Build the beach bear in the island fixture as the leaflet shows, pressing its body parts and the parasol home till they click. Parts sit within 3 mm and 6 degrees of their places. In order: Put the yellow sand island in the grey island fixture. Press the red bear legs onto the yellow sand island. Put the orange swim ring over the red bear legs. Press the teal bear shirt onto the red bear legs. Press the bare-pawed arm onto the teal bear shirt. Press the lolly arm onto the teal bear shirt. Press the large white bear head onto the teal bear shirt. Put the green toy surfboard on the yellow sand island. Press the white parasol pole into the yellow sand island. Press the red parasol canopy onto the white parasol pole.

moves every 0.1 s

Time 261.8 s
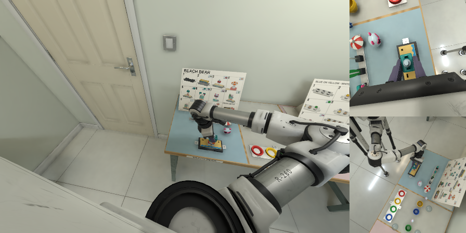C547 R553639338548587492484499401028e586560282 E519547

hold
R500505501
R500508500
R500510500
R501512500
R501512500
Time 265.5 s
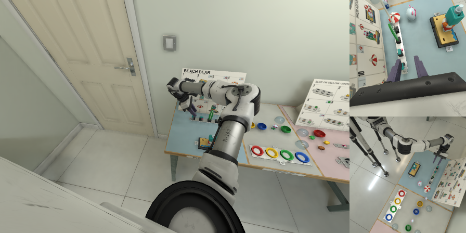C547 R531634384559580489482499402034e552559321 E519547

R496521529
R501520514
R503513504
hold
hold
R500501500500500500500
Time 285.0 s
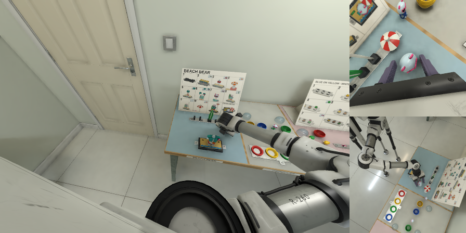C547 R583653363540584537568500427062e593566265 E519547

hold
R500500500
R501499500500500500460
R501499500500500500460
R500500500500500500460
R500500500500500500460
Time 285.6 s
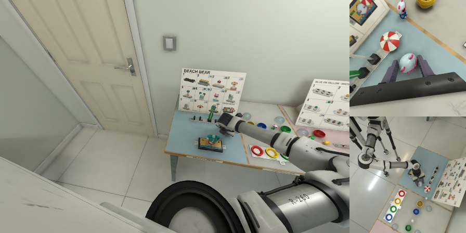C547 R583654363540584537568500427047e593567265 E519547

R500500500500500500460
R500500500500500500490
R500500500500500500490
R500500500500500500490
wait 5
R500489500
R499476499
R493461498
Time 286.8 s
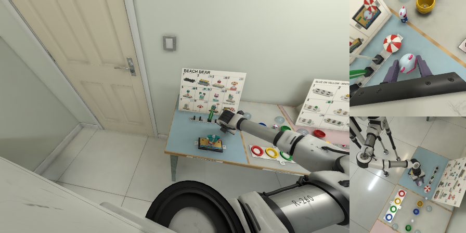C547 R583647363540584537568500427046e592564264 E519547

R484456495500501500500e495470494
R471460491500503500500e493471500
R459468486500505500500e492476506
R454475478500505500500e494483505
R455478470500505499500e500498499
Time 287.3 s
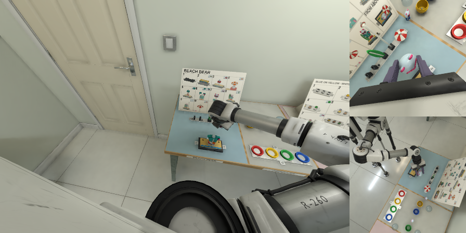C547 R565630355542583536564501423046e589551263 E519547

R462480462500505499500e502500492
R469483459500505500500e500496489
R479493467500504500500
R486504479500503500500
R494507490
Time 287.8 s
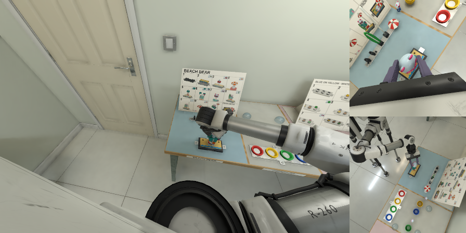C547 R553625340545583533559501419046e590550260 E519547

hold
hold
hold
R501502500499501501500
R501504500499502501500
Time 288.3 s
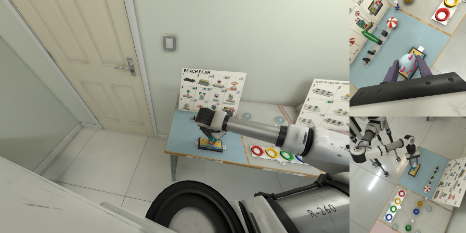C547 R553626339545583533558501419046e590551260 E519547

R501504500499502501500
R501503501
R500504500
R500507500
R500508500
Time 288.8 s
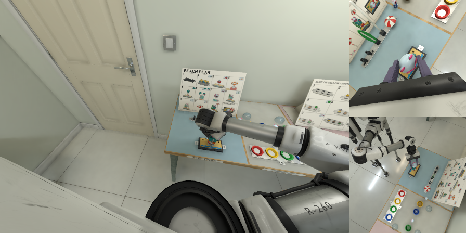C547 R553628339545584531557501418046e590552261 E519547

R500508500
hold
R500506500499500501500
hold
hold
R501508501
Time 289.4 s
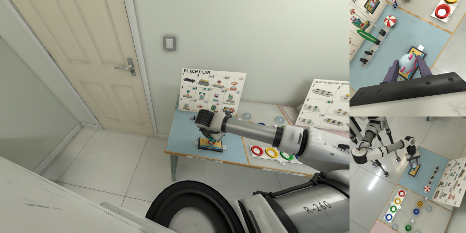C547 R553629340545584531557501418046e590553262 E519547

R501510501
R501512501
R501511501
R501512501
R501511501
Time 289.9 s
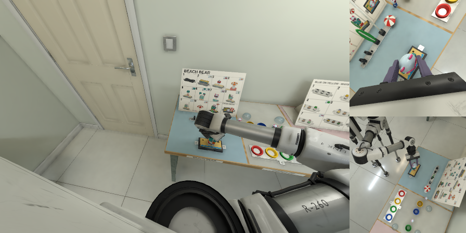C547 R553630340545583532557501418046e591554263 E519547

R501504500
R500498500
R500496500
hold
hold
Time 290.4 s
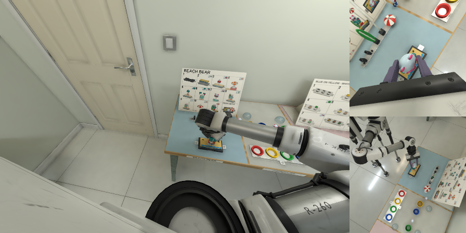C547 R553629339544584531557501418045e590553261 E519547

hold
hold
R500501500
R500503500500500500516
hold
hold
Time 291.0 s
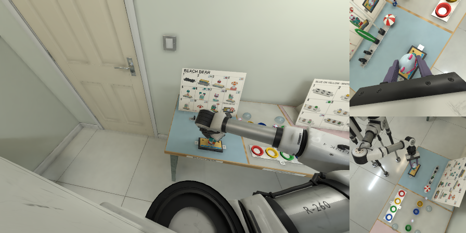C547 R553630339544584531557501418049e590553262 E519547

hold
hold
hold
R500490500
R500479501
